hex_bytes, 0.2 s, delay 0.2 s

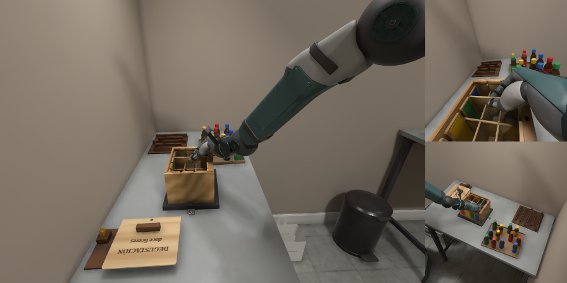R -76 348 619, -77 63 7, 10 1 100, 0, tips 15 38 124, 16 55 126, 7 44 70. Base. Camera 1254, 0 42 91, 100 1 0

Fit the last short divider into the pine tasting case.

800800800800800800F0F7FF7ED7FF7FA815800801800815800800800
